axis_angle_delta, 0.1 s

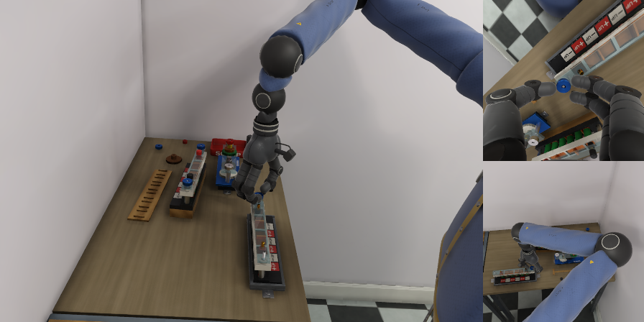R 605 -71 86, -1 0 -100, 21 98 -1, 22, tips 0 -23 158, 15 21 160, -15 22 160. Base. Camera 265 726 611, 40 -80 -45, -87 -48 8

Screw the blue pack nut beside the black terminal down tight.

position: 0.0 -0.1 0.0; rotation: 0.00 0.00 1.00 23.5; gripper: 2.2; thumb: 0.0 0.0 0.0; index: 0.0 0.0 0.0; middle: 0.0 0.0 0.0
base: 0.0 0.0 0.0
